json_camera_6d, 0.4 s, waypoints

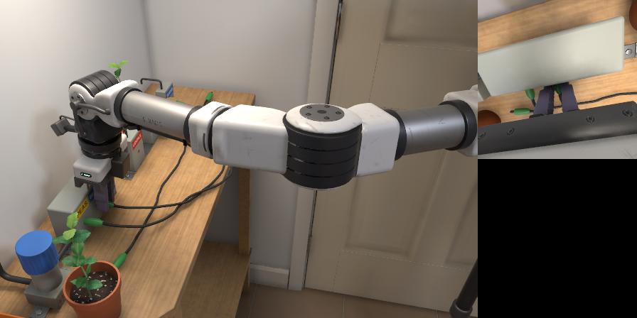R -246 77 854, -11 79 61, 21 -58 79, 13. Camera 626, 0 -80 -60
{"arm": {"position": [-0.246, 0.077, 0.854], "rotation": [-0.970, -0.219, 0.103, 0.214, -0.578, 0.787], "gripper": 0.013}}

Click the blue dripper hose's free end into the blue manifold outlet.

{"arm": {"position": [-0.244, 0.079, 0.856], "rotation": [-0.970, -0.222, 0.103, 0.215, -0.578, 0.787], "gripper": 0.000}}
